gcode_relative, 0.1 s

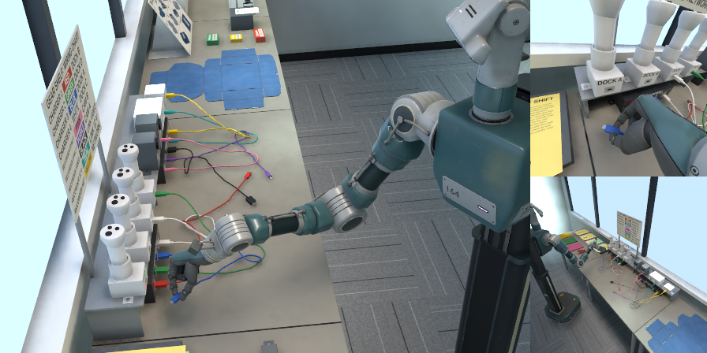R 583 -400 93, 42 11 -90, 27 -96 1, 3, tips 16 33 124, 16 58 126, 7 44 64, -10 42 56, -22 41 51. Base. Camera 995 636 1168, -45 -69 -57, -82 57 -5

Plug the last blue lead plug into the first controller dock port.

G91 G1 X-4.1 Y1.2 Z4.9 A0.1 B-0.7 C-6.5 S0.0
M100 (thumb) -0.5 2.1 -0.2
M100 (index) 0.0 -2.4 -1.0
